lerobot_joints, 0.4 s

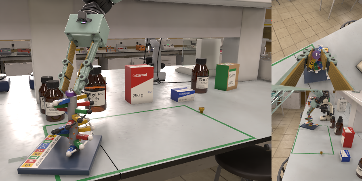R joints 36 54 67 44 64 -108, 958 -412 1131, 40 48 -78, 77 -64 1, 33. Torso joints 219. Base. Camera 1090 321 1296, -41 -88 -24, -91 42 1
{"j1.pos": 35.9, "j2.pos": 53.8, "j3.pos": 66.7, "j4.pos": 43.5, "j5.pos": 64.1, "j6.pos": -107.7, "grip.pos": 19, "t1.pos": 218.7, "forward.pos": 0.0, "left.pos": 0.0, "turn_left.pos": 0.0}

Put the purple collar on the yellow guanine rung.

{"j1.pos": 35.8, "j2.pos": 53.8, "j3.pos": 66.7, "j4.pos": 43.2, "j5.pos": 63.9, "j6.pos": -107.6, "grip.pos": 13, "t1.pos": 218.5, "forward.pos": -0.1, "left.pos": 0.0, "turn_left.pos": 0.0}
